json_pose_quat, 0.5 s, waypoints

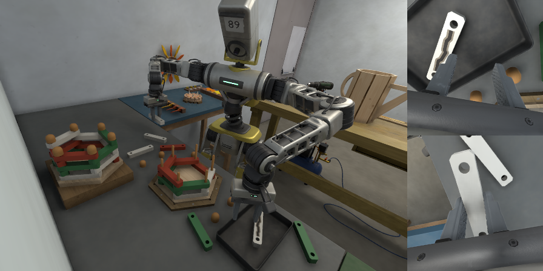R 245 -332 103, 0 0 -100, 97 -26 0, 24. L 522 288 69, 0 0 -100, 48 -88 0, 50. Base. Camera 956 367 553, -76 -43 -48, -53 84 9
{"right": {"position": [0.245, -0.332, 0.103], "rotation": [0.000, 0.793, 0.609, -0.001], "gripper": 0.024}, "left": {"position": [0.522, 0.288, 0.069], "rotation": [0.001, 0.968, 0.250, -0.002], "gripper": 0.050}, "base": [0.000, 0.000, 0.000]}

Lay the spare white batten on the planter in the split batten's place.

{"right": {"position": [0.304, -0.155, 0.140], "rotation": [0.001, 0.790, 0.613, -0.001], "gripper": 0.000}, "left": {"position": [0.598, 0.193, 0.064], "rotation": [0.000, 0.873, 0.489, 0.002]}}
